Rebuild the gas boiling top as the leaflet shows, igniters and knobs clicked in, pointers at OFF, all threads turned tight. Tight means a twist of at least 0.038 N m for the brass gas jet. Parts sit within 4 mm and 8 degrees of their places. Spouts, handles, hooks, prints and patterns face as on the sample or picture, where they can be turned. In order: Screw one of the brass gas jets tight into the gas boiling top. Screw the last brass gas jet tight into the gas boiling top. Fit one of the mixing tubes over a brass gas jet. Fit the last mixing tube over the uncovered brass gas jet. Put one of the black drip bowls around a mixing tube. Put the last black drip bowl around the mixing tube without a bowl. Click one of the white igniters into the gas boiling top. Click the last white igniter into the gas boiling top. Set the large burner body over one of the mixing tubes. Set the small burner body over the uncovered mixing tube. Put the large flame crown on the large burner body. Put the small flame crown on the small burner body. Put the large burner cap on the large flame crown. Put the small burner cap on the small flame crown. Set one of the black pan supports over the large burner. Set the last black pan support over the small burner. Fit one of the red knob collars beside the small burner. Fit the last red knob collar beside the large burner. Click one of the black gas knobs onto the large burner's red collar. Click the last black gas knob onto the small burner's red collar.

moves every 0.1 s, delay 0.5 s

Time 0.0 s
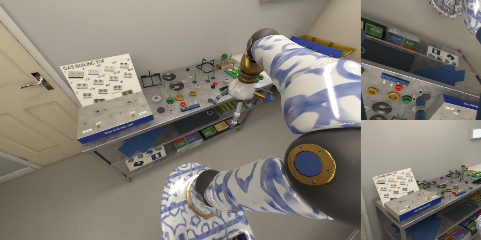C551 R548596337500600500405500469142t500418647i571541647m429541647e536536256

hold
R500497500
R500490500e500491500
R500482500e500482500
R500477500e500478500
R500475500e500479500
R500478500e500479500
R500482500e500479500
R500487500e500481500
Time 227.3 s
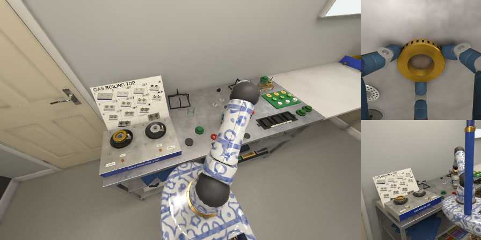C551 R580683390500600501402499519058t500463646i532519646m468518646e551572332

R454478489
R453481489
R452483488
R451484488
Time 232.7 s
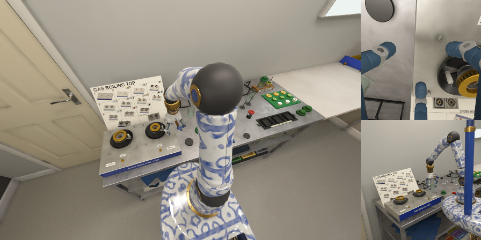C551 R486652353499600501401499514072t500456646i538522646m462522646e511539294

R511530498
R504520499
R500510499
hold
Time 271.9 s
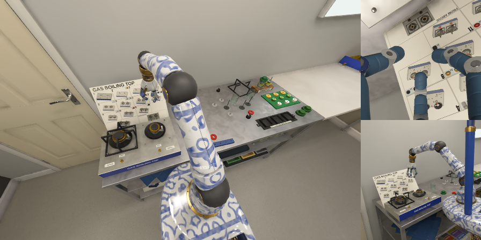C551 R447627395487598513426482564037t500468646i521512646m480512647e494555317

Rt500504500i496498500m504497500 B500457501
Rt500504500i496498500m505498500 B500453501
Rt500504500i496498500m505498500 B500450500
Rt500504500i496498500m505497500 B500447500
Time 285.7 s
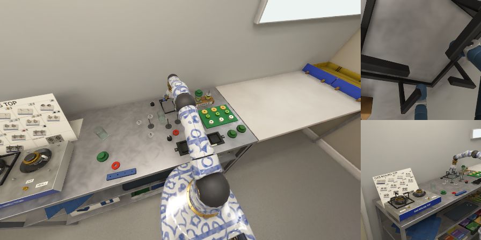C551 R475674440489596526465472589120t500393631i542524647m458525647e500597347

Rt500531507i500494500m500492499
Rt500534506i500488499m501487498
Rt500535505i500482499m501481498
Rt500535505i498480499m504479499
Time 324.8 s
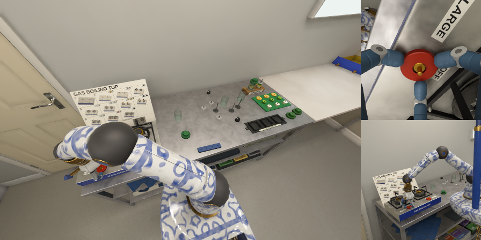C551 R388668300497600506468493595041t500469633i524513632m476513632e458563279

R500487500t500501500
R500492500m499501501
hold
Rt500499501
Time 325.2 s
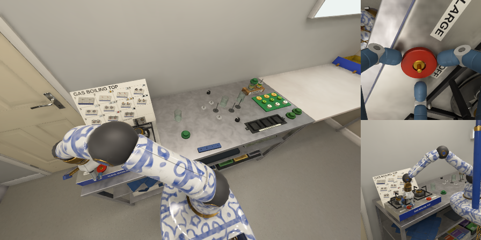C551 R388666300496600506468493595050t500465635i528515634m472516634e458563279

hold
Ri501500501
Rt500489504i510505505m491505504
Rt500464507i531518508m470518508
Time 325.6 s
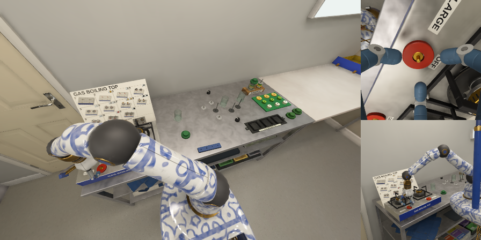C551 R388662300496600506468493595054t500466636i530518636m469517636e460561279

Rt500442497i547527501m453527501
Rt500443486i550529489m450529489
Ri535520485m465520485
Rt500484490i519511488m480512488
hold
Ri503502497
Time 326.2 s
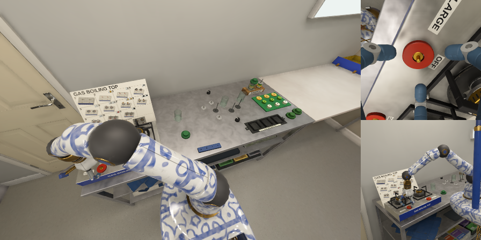C551 R388662300497600506468493595082t500450642i542524642m458524642e460561279

R501498500t500505505i497499502m503498502
R501491500t500511509i491495506m509495506
R502482501t500512510i489493508m511494507
R507469503t500512509i489494508m510494507
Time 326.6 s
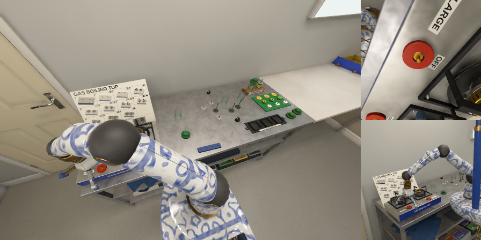C551 R388662300497600506468493595142t500394628i592553631m407553631e460561279

R514460507t500511508i490494508m509494508
R525459511t500511507i490494508m510494508
R534464515499500499500t500510506i490494507m511494508
R541473519t500508504i489494505m512493506
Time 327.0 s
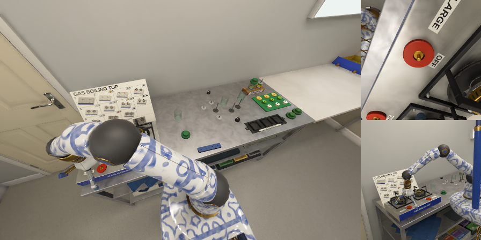C551 R388660300497600506468493595142t500397632i591553632m408553632e461560279

R546482521t500507502i489494503m512493503
R548490522t500506500i491495501m510494501
R549496523t500505500i490494500m510494500
R550500523t500505500i491494500m510494500
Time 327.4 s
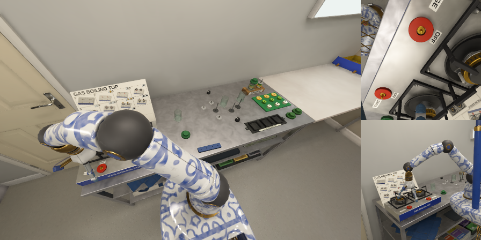C551 R395645303496600506468493595142t500412643i578545642m420546641e470552279

R550503522499500498500t500508500i490494500m510494500
R550505522t500509500i490494500m510494500
R548507523t500509500i490495500m510494500
R549508522t500508500i490495500m510494500
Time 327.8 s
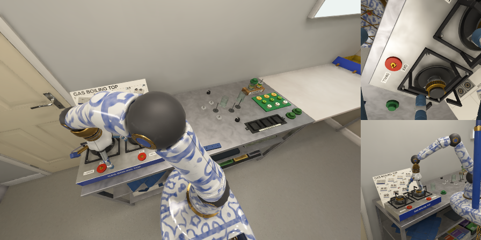C551 R414636311496600506468493595136t500422647i565538647m435537647e486542280

R549509522t500508500i490494500m510494500
R548510522t500509500i490494500m510494500
R548510522499500499500t500509500i490494500m510494500
R548510522t500510500i490494500m511494500
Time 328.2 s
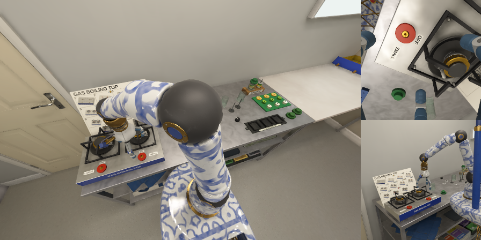C551 R436637321497600505468494595110t500432647i553530647m448530647e499538279

R549510522t500509500i489494500m511494500
R548510522500499499500t500510500i495497500m505497500
R548509522t500512500i495497500m504498500
R548510522t500512500
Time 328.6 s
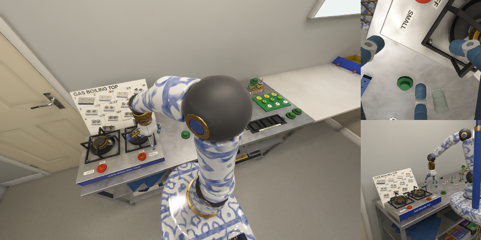C551 R458641331497600505468494595085t500442647i541523647m460523647e508536279

R548510522t500502499i497498499m503498499
R548509522500500499500t500504499i493496498m507496498
R549509522t500505500i499500500m501500500
R548510522t500506499i496498499m503498499
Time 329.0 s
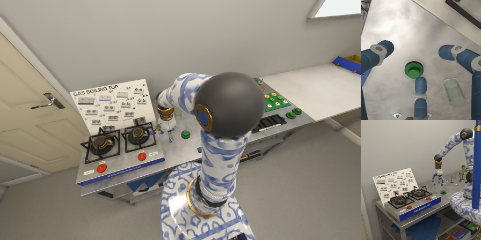C551 R476645340497600504467496594061t500453647i530517647m471517647e511535280

R548510522500500499500t500501500i503502501m497502501e497509525
R548510522t500501500
R548509522500500499500
R548510522
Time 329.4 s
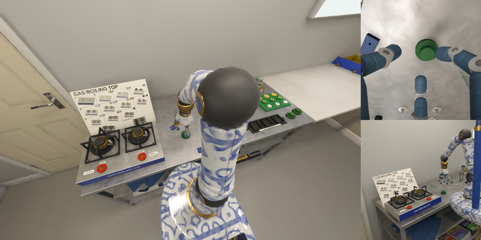C551 R501650351497600503467496594047t500463646i525515646m475514646e512536286

R548510522500500499500
R548510522
R548510522
R548510522
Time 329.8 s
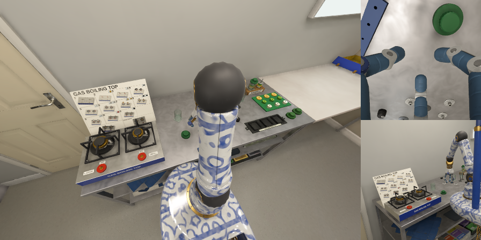C551 R522654360498600503467497594044t500468646i525515646m475515646e512540297

R548510522500500499500
R548510522
R548510522
R548510522
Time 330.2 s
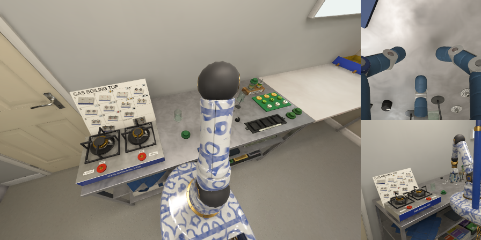C551 R544659370498600502466498594045t500469646i526515647m474515647e517546311

R547510522500500499500
R547511522
R547512522
R545512521
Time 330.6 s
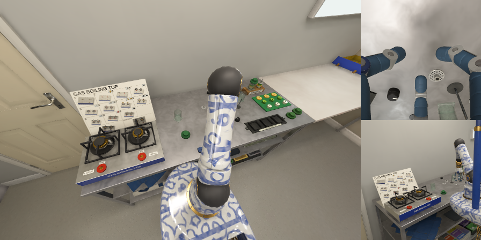C551 R566663380499600501466499594046t500469646i526515647m474515647e528556324

R540512519
R528511514
R515509509501500499500
R506505504
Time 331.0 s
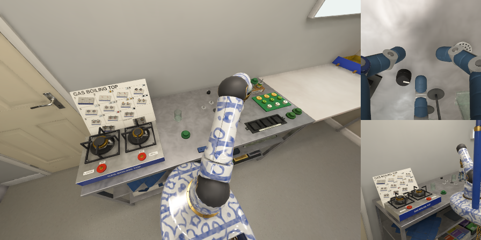C551 R587668389499600500466500594046t500469646i526515647m474515647e541570333

hold
hold
hold
hold
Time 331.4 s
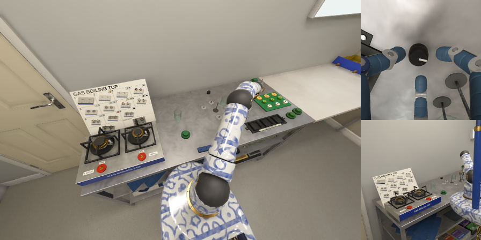C551 R604673397499600500466500594046t500469646i526515647m474515647e554586338

hold
R499500501
hold
hold
